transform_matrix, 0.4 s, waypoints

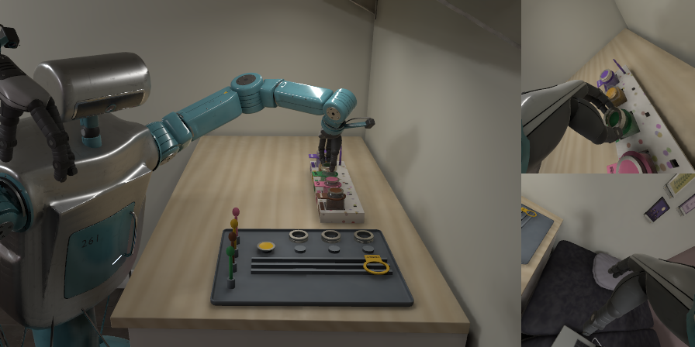R 444 -314 360, 0 0 -100, 100 0 0, 96, tips 15 -12 123, 21 106 124, 4 106 125. L 527 559 94, 0 0 -100, 63 -77 0, 39, tips 14 -20 124, 24 -75 125, 6 -74 125. Base. Camera 984 -692 566, -45 82 -36, 88 48 0
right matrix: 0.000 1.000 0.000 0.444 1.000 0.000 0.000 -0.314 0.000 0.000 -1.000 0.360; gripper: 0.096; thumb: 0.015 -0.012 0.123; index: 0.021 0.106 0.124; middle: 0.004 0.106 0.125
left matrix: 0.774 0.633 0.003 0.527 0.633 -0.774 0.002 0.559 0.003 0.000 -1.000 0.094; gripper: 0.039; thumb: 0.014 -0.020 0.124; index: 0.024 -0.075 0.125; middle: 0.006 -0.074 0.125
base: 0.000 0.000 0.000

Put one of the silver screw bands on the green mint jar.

right matrix: 0.000 1.000 0.000 0.445 1.000 0.000 0.000 -0.314 0.000 0.000 -1.000 0.360
left matrix: 0.773 0.634 0.002 0.526 0.634 -0.773 0.002 0.560 0.003 0.000 -1.000 0.086; gripper: 0.024; thumb: 0.015 -0.039 0.120; index: 0.022 -0.065 0.123; middle: 0.006 -0.064 0.122
